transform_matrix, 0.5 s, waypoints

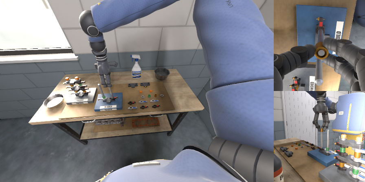R 666 43 229, 0 1 -100, -99 17 0, 11, tips 0 -17 176, 15 15 177, -15 17 178. Base. Head -15 45. Camera 135 -24 656, 67 -18 -72, -26 -97 0
matrix: -0.169 -0.986 0.002 0.666 -0.986 0.169 0.014 0.043 -0.014 0.001 -1.000 0.229; gripper: 0.011; thumb: 0.000 -0.017 0.176; index: 0.015 0.015 0.177; middle: -0.015 0.017 0.178
base: 0.000 0.000 0.000
head: -0.264 0.792

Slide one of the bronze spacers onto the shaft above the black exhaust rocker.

matrix: -0.161 -0.986 0.049 0.666 -0.947 0.168 0.274 0.039 -0.279 -0.002 -0.960 0.168; gripper: 0.000; thumb: 0.000 -0.002 0.169; index: 0.015 0.004 0.173; middle: -0.015 0.003 0.172
